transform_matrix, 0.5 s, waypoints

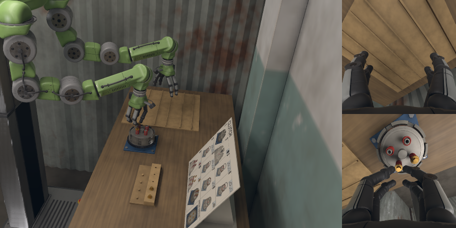R 488 11 102, -9 4 -100, -45 -89 0, 15, tips 18 -15 147, 18 16 147, -18 15 147, -18 -15 147. L 593 342 121, 0 0 -100, -71 71 0, 126, tips 18 76 146, 18 -76 146, -18 -71 147, -18 72 147. Base. Camera 716 -1354 975, -4 86 -51, 99 9 8
right matrix: 0.888 -0.452 -0.088 0.488 -0.450 -0.892 0.041 0.011 -0.097 0.003 -0.995 0.102; gripper: 0.015; thumb: 0.018 -0.015 0.147; index: 0.018 0.016 0.147; middle: -0.018 0.015 0.147; ring: -0.018 -0.015 0.147
left matrix: -0.705 -0.709 -0.002 0.593 -0.709 0.705 -0.003 0.342 0.003 -0.001 -1.000 0.121; gripper: 0.126; thumb: 0.018 0.076 0.146; index: 0.018 -0.076 0.146; middle: -0.018 -0.071 0.147; ring: -0.018 0.072 0.147
base: 0.000 0.000 0.000

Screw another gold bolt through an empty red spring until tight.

right matrix: 0.821 0.565 -0.081 0.488 0.562 -0.825 -0.059 -0.007 -0.100 0.003 -0.995 0.101; index: 0.018 0.017 0.147
left matrix: -0.705 -0.709 -0.001 0.593 -0.709 0.705 -0.002 0.342 0.003 0.000 -1.000 0.122
